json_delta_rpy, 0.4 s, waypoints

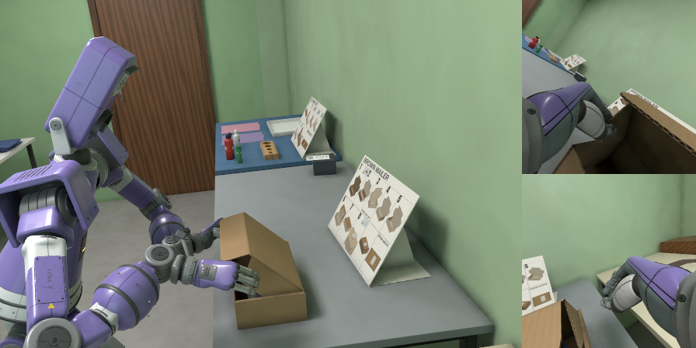R 488 -207 182, 69 38 -62, 65 -69 30, 4, tips 15 37 124, 21 57 125, 4 55 125, -13 57 121. L 482 147 137, 96 -20 -20, -25 -93 -27, 0, tips 14 -35 124, 19 -50 125, 4 -47 123, -12 -56 120. Base. Camera 486 -1176 779, 5 94 -33, 99 -8 -9

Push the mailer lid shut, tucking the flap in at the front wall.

{"right": {"position": {"x": 23.9, "y": -3.1, "z": 16.8}, "rotation": {"roll": -5.5, "pitch": 9.9, "yaw": 7.6}, "grip": 0.00, "thumb": {"thumb_x": 0.0, "thumb_y": 5.1, "thumb_z": 0.0}, "index": {"index_x": 0.0, "index_y": -4.5, "index_z": 0.1}, "middle": {"middle_x": 0.0, "middle_y": -4.6, "middle_z": 0.1}, "ring": {"ring_x": 0.0, "ring_y": -6.3, "ring_z": 0.1}}, "left": {"position": {"x": 0.8, "y": -0.4, "z": -2.3}, "rotation": {"roll": 0.3, "pitch": 0.3, "yaw": -0.2}, "thumb": {"thumb_x": -1.0, "thumb_y": -17.0, "thumb_z": -6.0}, "index": {"index_x": 0.7, "index_y": 16.1, "index_z": -7.3}, "middle": {"middle_x": 0.1, "middle_y": 0.8, "middle_z": -0.4}, "ring": {"ring_x": 0.2, "ring_y": -0.1, "ring_z": 0.3}}, "base": {"forward": 0.0, "left": -0.1, "turn_left": 0.0}}
